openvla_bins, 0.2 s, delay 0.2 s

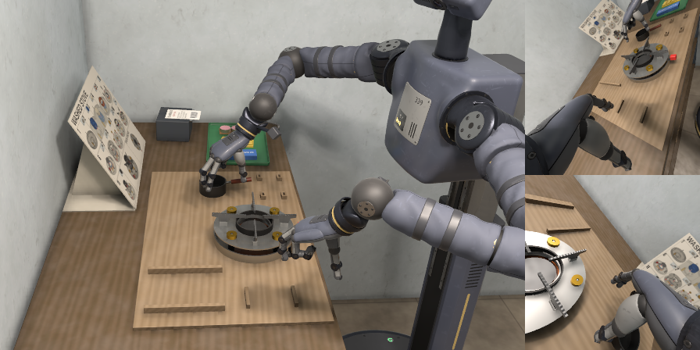R -98 18 1557, -7 87 50, -88 18 -44, 92, tips 15 -6 124, 24 100 126, 6 101 126, -10 40 66, -22 39 58. L 98 175 1162, -5 87 49, 85 29 -44, 96, tips 15 9 124, 23 -102 126, 6 -104 125, -10 -40 66, -22 -39 59. Base. Camera 1732, 5 -87 -48

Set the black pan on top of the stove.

117 120 155 129 114 118 242 128 128 128 128 128 128 128 128 128 128 128 128 128 128 128 128 128 128 128 128 128 254 128 128 128 128 128 128 128 128 128 128 128 128 128 128 128 128 128 128
